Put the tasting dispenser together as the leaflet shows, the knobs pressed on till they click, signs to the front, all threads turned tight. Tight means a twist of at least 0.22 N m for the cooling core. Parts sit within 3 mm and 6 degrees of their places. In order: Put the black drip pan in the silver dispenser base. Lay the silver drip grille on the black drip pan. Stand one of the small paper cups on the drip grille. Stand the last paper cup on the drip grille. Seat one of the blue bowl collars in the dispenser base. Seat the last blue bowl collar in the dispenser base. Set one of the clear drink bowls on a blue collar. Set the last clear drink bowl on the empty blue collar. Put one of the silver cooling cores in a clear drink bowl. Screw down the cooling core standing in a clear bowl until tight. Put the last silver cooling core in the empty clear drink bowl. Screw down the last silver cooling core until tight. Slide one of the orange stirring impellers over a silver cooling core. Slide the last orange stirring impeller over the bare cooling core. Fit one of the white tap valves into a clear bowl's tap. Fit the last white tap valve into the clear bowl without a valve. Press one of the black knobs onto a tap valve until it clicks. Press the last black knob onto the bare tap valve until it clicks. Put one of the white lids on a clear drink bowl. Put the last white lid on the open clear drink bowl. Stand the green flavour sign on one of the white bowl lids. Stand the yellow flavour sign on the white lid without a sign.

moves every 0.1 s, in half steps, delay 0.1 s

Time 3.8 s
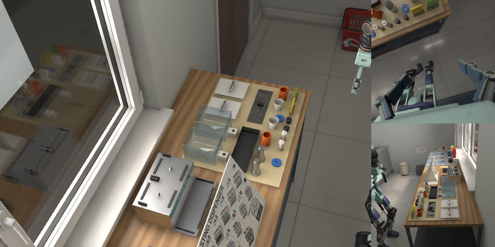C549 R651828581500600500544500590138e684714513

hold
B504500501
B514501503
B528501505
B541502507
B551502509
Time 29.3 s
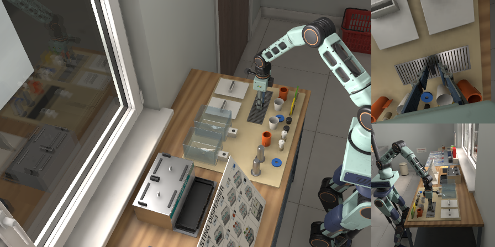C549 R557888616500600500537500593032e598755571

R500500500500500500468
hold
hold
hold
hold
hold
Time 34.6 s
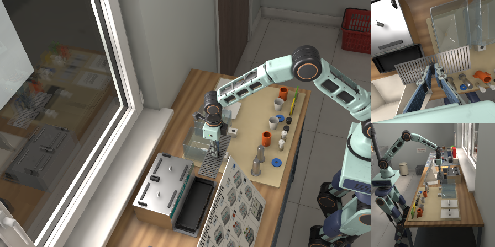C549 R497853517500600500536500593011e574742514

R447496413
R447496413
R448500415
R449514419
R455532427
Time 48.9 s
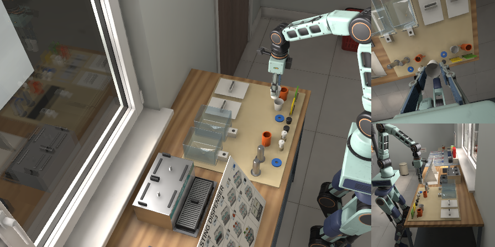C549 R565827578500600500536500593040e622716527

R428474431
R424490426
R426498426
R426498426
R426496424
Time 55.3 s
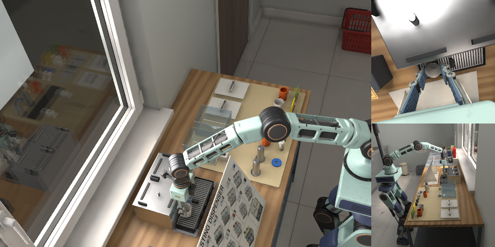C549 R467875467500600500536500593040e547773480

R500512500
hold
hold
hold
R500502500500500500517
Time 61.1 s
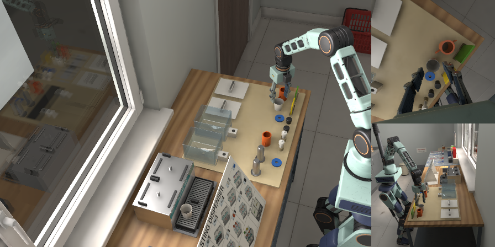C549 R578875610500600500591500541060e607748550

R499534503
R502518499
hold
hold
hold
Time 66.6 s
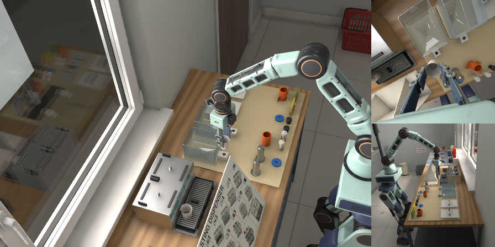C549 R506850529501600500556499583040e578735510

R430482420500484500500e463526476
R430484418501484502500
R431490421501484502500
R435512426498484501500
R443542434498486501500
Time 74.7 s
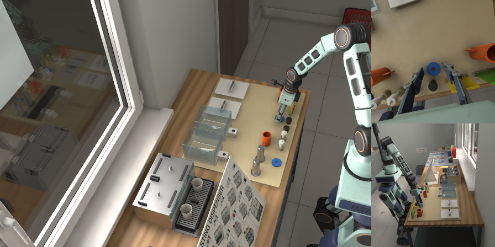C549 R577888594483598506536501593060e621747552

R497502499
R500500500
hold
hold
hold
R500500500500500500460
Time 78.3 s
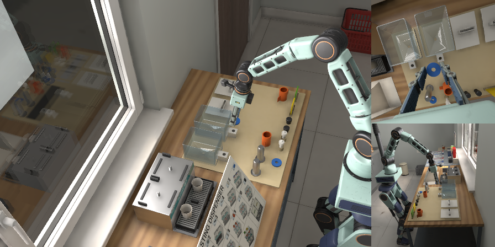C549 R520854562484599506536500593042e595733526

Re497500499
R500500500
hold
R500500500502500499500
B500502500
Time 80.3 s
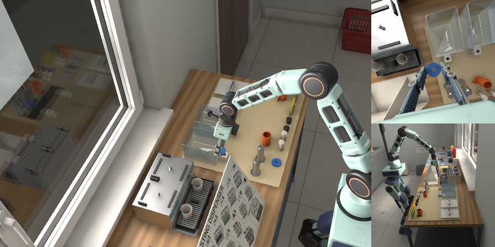C549 R503853521484598507536499593042e578733487

B500524500
B500520500
B500515500
B500510500
B500505500
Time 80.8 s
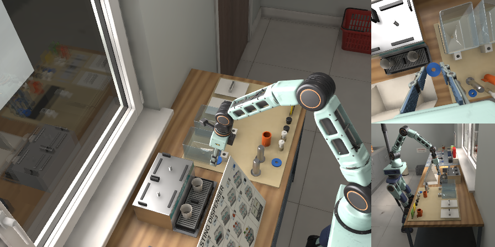C549 R499853510484598507536499593042e574733475

hold
hold
R476496488
R449490473
R427488460
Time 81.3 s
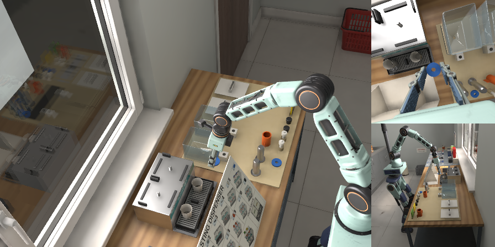C549 R495853508483598506536500593042e573733474

R418486454
R413484452
R410484451
R410484451
R410482451
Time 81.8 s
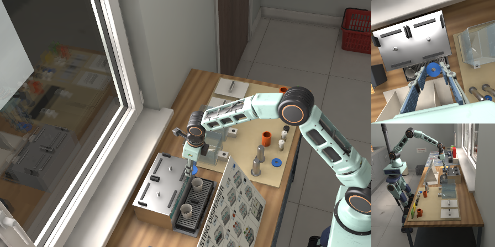C549 R472848495484599507536499593042e559740468

R410482451
R411484453
R409484452
R416490453
R438516466
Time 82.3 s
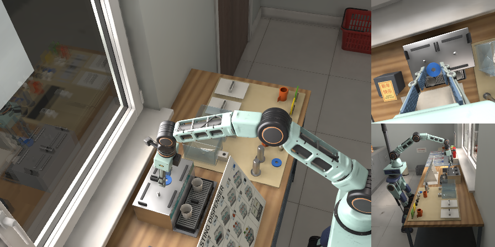C549 R447844482485599506536500593042e543753461

R463544482
R483548494499502503500
R496532500
R501516502
hold
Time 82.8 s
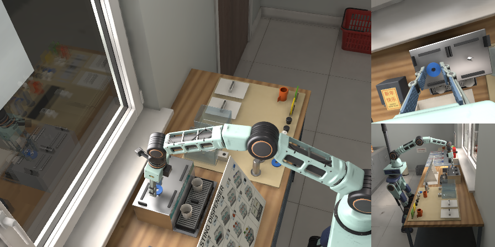C549 R440852478484598506537500593042e536765458

hold
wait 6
R499500498
hold
hold
hold
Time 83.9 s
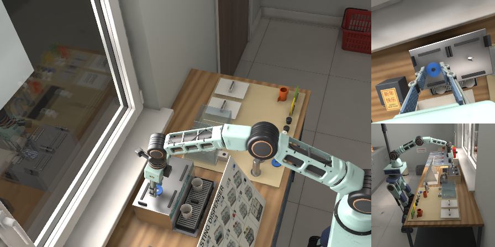C549 R440853478484598506536500593042e536765458

R501504497
R502510495500498500500
R500512496
R499510498
R502510499
R502510499
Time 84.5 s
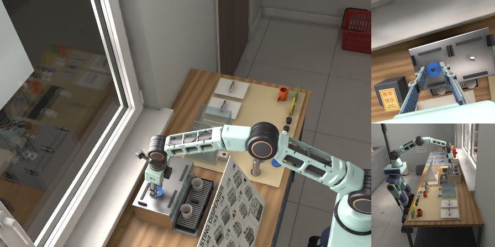C549 R440855477484598506536500593042e535766458

hold
hold
hold
hold
R500514500
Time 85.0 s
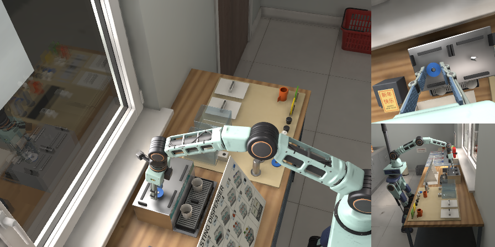C549 R440856477484598506536500593042e535766458

R500526500
R500524500
R500512500
R500506500
hold
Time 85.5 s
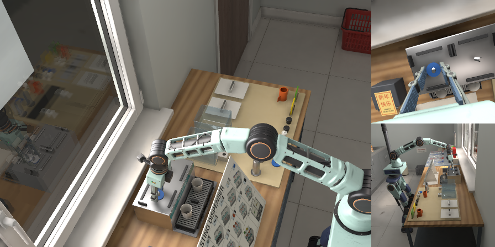C549 R440860477483598506536500593042e535767458

hold
R500506500502500499513
hold
hold
hold
hold
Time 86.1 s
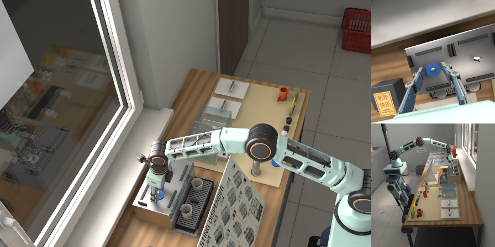C549 R440861477484598507536500593055e535768458

hold
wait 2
R499482498500500500504
R499460498
R498430501
R501414502
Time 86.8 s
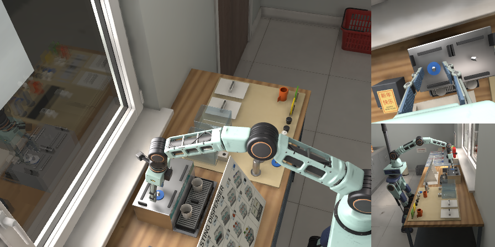C549 R440855477484598507536499593060e535766457

R508402503
R518402508
R542414520
R567436530497500499500e561426524
R585458538e573422528
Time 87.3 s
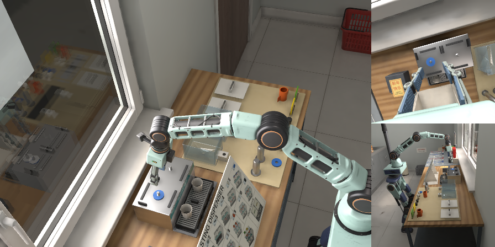C549 R447830480483598507536500593060e542753457

R593476541e577426522
R594486539e574436514
R597486540e573442511
R597486542
R597486540
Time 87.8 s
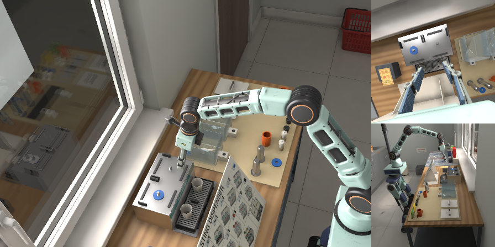C549 R473824491483598506536500593060e563733462

R597486540
R597486542
R597486542
R595486541
R595486541
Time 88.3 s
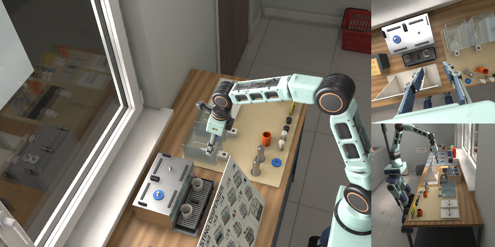C549 R499820502483598506535500593060e583722461

R597486542
R595486541
R595486541
R595486541
R596488543499502498500
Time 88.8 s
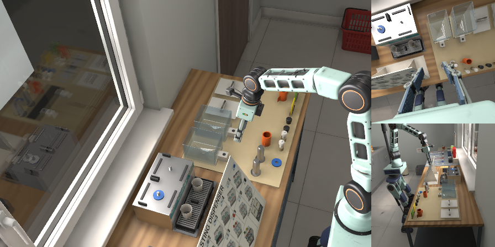C549 R526816514483598506535500594060e597716455

R597488542
R595488541
R595492541
R592502540
R579534532
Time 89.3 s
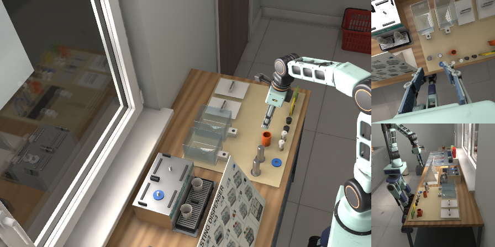C549 R553814525483598506536501593060e605713451

R561566524
R534590515
R510600505
R500604500
R499604498e491526561
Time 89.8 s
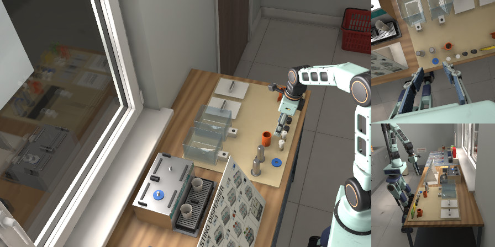C549 R564835530484599505536501593060e606715459

R501604497
R502604499
R499606498
R499604498
R500598500
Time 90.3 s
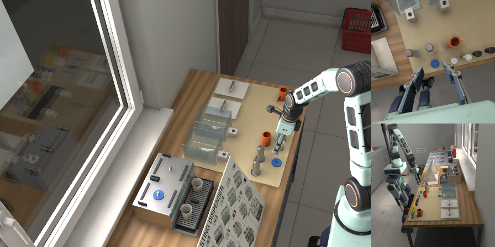C549 R564864529484599505536501593060e602725477

R500590500
R499568498
R499546498
R500520500
hold
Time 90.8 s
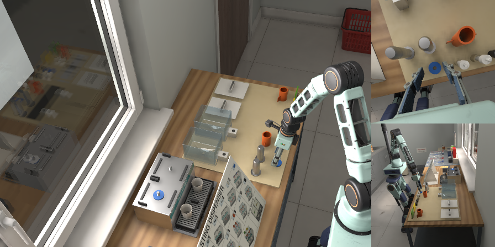C549 R564884529484599506536501593060e598736491

hold
R500500500
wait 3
R503514503
R506526504500498500500
R505526502
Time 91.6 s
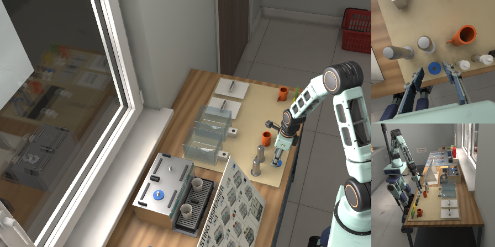C549 R564885529484599506536500593060e598738493

R502518499
R499510498
R500504500
hold
hold
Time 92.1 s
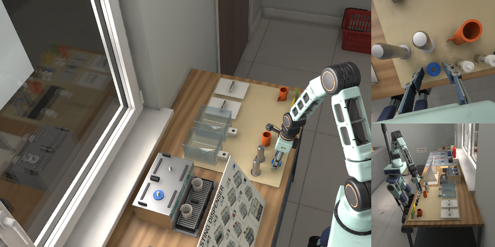C549 R565889530484599506536500593060e598741496

R500500500500500500460
R500500500500500500460
R500500500500500500460
R500500500500500500460
R500500500500500500490
R500500500500500500490
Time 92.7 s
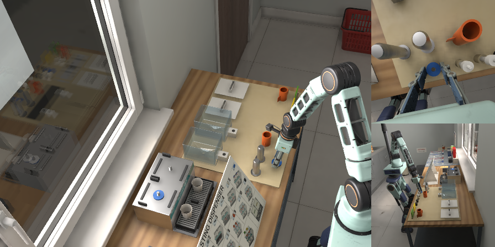C549 R565889530484599506536500593043e598741496

R500500500500500500490
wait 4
R500478500
R500452500
R499426498
R495412498
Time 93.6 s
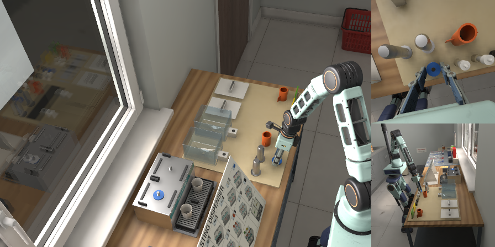C549 R565884530484599506536500593042e599737492

R474408495500500500500
R449420490
R421442485
R405466481
R398476479
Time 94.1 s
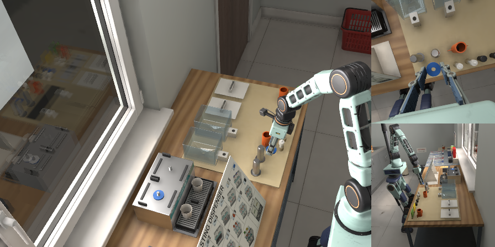C549 R555862527484598506536500593042e597726477

R398480479
R398480479
R396482480
R398482479
R398480479
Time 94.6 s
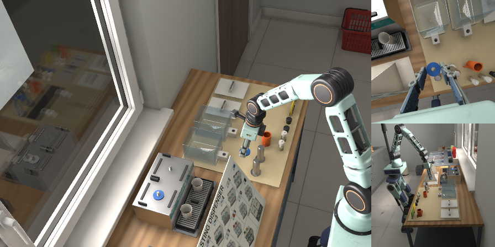C549 R526856522484599506536500593042e583727473

R398480479
R398480479
R398480479
R398482481501502502500
R398482479
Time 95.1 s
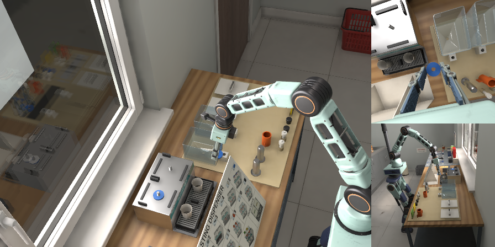C549 R498851516484599506536500593042e569733470

R397480477
R395480478
R396480480
R397482482
R403486482
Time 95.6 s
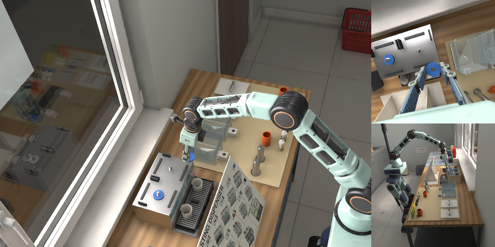C549 R469845510484599506536500593042e553746468

R426512486
R451538491
R477544496
R494534500
R500518500
